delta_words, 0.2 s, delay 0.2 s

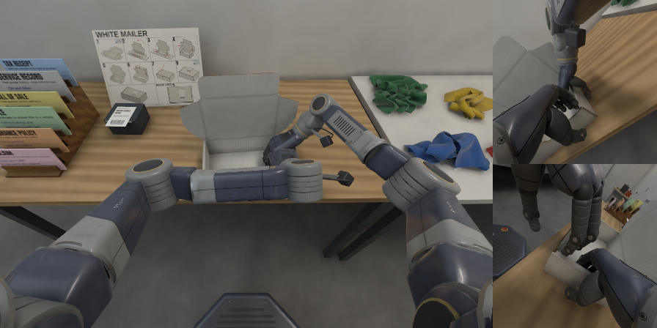R 111 575 442, -2 99 -13, -99 -4 -14, 29, tips 15 25 124, 21 68 125, 4 69 125, -13 69 122, -28 71 109. L 110 508 358, -6 99 15, -3 15 -99, 51, tips 14 -14 125, 21 -80 126, 4 -80 126, -13 -80 121, -28 -82 109. Base. Head 0 52. Camera 1375, 0 78 62, 100 0 0

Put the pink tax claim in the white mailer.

R right 5 up 60 near 3 tipaway 3 cw 2 open 4t500498500i500503500m500502500r500502500l500502500 L left 55 up 55 away 15 tipnear 1 cw 12 tipright 1 close 3t501497500i500501499m500502500r500501500l500501500 B500500500
